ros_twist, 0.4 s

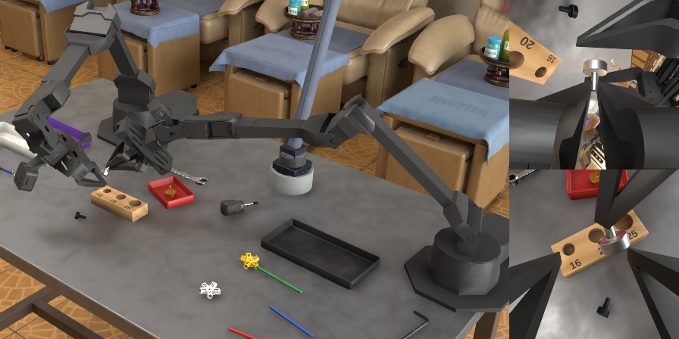R 393 -219 90, -61 16 -77, 32 94 -6, 56. L 367 -198 119, 38 -74 -55, 60 -25 76, 4. Camera 1241 920 869, -68 -56 -47, -65 76 4

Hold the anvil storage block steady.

right_twist: {linear: {x: -0.045, y: -0.037, z: -0.016}, angular: {x: -0.56, y: -0.46, z: -1.19}}
right_gripper: {position: 0.064}
left_twist: {linear: {x: -0.025, y: 0.001, z: 0.020}, angular: {x: -0.54, y: 1.32, z: 0.20}}
left_gripper: {position: 0.000}
